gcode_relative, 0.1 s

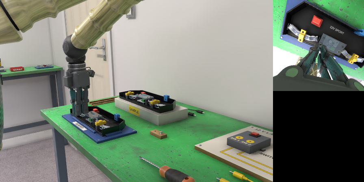R 461 93 59, -1 0 -100, 14 -99 0, 8. Camera 106 -867 350, 52 83 -22, 84 -54 -4

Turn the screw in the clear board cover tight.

G91 G1 X1.1 Y3.3 Z-0.6 A0.1 B0.2 C-10.7 S0.0
